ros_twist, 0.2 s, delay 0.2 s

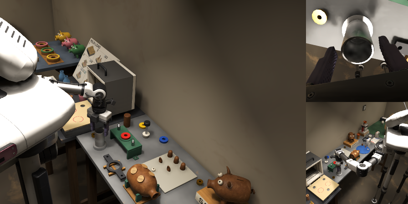R 651 100 100, 0 0 -100, 10 -99 0, 68. Base. Camera -212 -686 1012, 73 42 -53, 54 -83 8

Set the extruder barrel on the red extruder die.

twist: {linear: {x: -0.001, y: 0.000, z: -0.006}, angular: {x: 0.00, y: 0.00, z: 0.00}}
gripper: {position: 0.068}
cmd_vel: {linear: {x: 0.000, y: 0.000}, angular: {z: 0.00}}
